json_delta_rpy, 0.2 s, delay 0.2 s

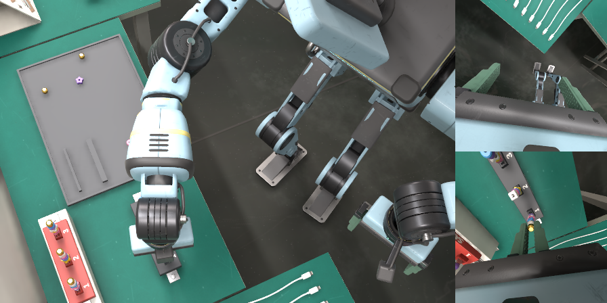R 655 -31 899, 1 0 -100, -77 64 -1, 12. L 426 284 1056, 0 0 -100, 0 -100 0, 110. Base. Camera 833 216 2099, -32 -22 -92, -64 76 4

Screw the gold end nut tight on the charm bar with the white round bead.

{"right": {"position": {"x": 0.2, "y": -0.3, "z": 0.9}, "rotation": {"roll": 0.0, "pitch": 0.0, "yaw": -23.7}, "grip": 0.07}}
